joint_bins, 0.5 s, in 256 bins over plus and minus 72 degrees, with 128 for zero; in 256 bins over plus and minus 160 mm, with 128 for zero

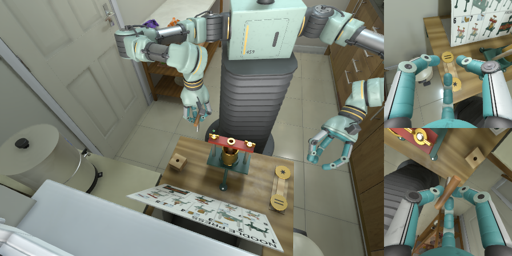R joints 106 54 -94 115 -116 115 -55, 435 -267 255, 0 0 -100, -21 -98 0, 14, tips 0 -16 147, 11 9 146, -11 9 146. L joints 82 49 -85 114 -135 54 -29, 588 120 220, 59 -50 -64, -16 -85 51, 34, tips 0 25 147, 22 -12 147, -22 -13 147. Torso joints 320. Base. Camera 904 -208 774, -62 -11 -77, -7 99 -8

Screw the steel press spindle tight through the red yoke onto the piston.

139 101 125 103 137 130 79 1 128 128 128 128 128 128 128 128 128 128 128 128 128 128 128 128 62 128 128 128 128 128 128 128 128 128 128 128 128 128
